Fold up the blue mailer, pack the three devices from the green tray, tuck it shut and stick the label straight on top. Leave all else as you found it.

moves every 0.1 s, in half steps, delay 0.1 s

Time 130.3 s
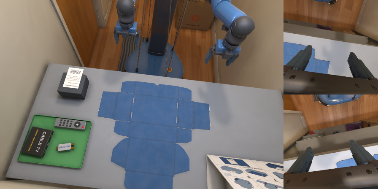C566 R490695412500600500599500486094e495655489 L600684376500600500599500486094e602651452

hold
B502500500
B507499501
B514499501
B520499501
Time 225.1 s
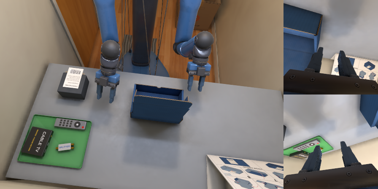C566 R463696327482578440591491460051e466710414 L572696344498577436600500496040e570717427

R435500432498534493500
R435500432498534493500
R437498433500534492500
R438498432500534492500
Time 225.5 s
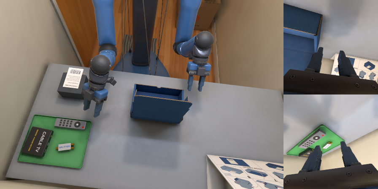C566 R448696312472580447577486438051e463703403 L572696344498577436600500496040e570717427

R438498432497534492500
R437500433497534492500
R437500433500534492500
R438498432500534492500
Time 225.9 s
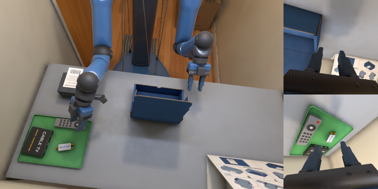C566 R432697295463582456554481418051e458692391 L572696344498577436600500496040e570717427

R440500433498532493500
R445514441501530493500
R457532453504526493500
R477558472510516496500
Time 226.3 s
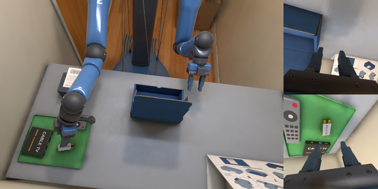C566 R421702283459585467534481408051e453676380 L572696344498577436600500496040e570717427

R496574490514504497500
R503550500
R503516503503500500500
hold
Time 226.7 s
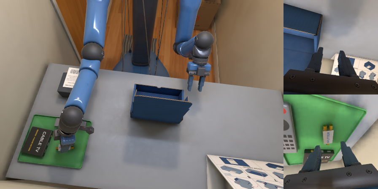C566 R421711283460588473534486407051e452672378 L572696344498577436600500496040e570717427

hold
R503526500501500499500
R504552499503500497500
R499550496
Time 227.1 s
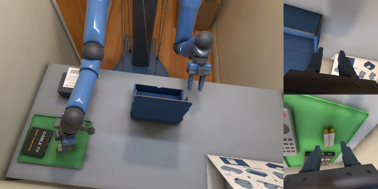C566 R422718283461588474533487407051e453672377 L572696344498577436600500496040e570717427

R491534494
R491516497
R497504500
hold
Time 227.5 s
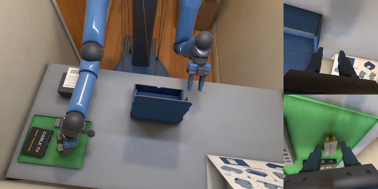C566 R420721282461588474533487407051e452671377 L572696344498577436600500496040e570717427

R500500500500500500472
R500500500
hold
hold
hold
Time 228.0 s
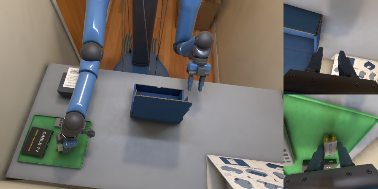C566 R420721282461588474533487407031e452671377 L572696344498577436600500496040e570717427

hold
hold
R500500500500500500490
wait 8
R499500499
hold
hold
